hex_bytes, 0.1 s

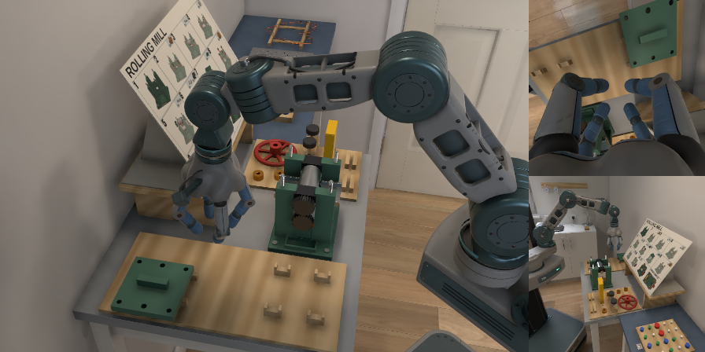R -88 695 712, -5 100 1, -30 -3 96, 42, tips 0 -30 157, 30 0 157, 0 30 157, -30 0 157. Base. Camera 849, 0 63 77, 100 0 0

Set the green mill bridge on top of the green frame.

93280E8998157DA736BCA800800800800800800800800800800800800800800800
